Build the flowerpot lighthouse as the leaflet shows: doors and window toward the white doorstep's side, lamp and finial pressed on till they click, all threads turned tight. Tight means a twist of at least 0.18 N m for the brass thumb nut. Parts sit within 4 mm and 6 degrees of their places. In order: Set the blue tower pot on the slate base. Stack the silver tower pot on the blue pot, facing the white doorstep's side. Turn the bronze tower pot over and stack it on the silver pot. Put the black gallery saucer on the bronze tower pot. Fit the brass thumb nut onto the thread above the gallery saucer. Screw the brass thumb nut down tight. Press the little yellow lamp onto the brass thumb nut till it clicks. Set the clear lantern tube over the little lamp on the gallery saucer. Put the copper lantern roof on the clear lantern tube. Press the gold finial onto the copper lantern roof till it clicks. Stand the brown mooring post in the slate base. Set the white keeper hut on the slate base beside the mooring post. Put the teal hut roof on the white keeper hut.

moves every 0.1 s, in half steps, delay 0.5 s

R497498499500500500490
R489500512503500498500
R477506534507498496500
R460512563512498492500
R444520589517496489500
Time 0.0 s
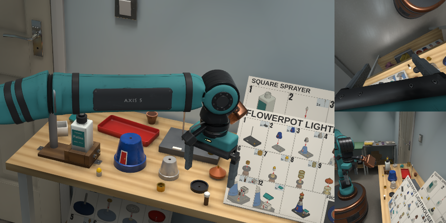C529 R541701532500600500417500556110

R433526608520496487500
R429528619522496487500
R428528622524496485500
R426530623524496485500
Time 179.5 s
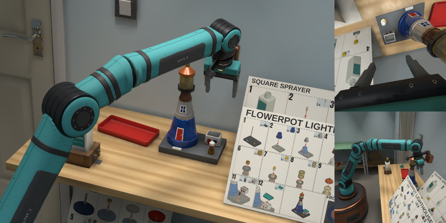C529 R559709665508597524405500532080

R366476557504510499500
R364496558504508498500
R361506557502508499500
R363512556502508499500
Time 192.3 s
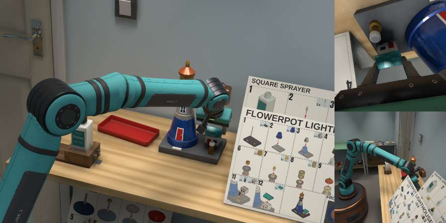C529 R558749667515586548405500530057

R497498499500500500512
hold
hold
hold
hold
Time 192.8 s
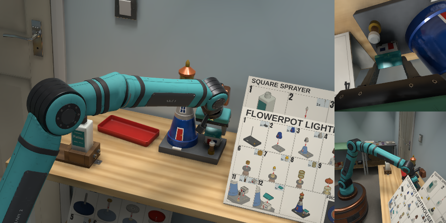C529 R558750667515586548405500530057

hold
R496476493
R493454485
R490430476
R488416468
R485404459
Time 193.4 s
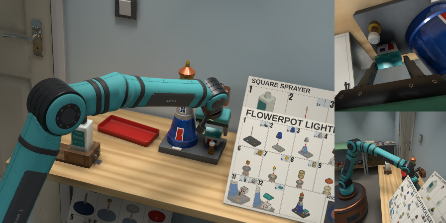C529 R557750667515587548405500530069

R484394448
R480386435
R478382425
R476382417
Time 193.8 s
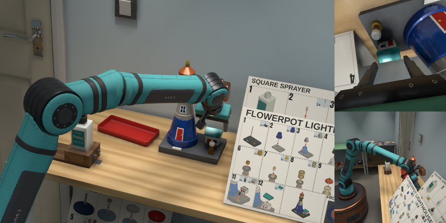C529 R557742664515586548405500530069

R477382413
R475384414
R476384411500500500540
R476386411500500500540
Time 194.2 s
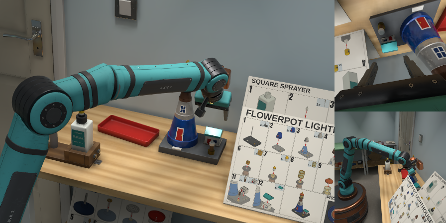C529 R554727657515586548405500530069

R477392413500500500533
R478410425
R482430443
R489456464
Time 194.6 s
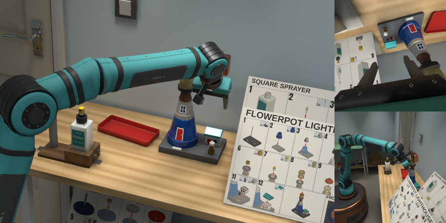C529 R551709643516586548405500530069

hold
R496490493
hold
hold
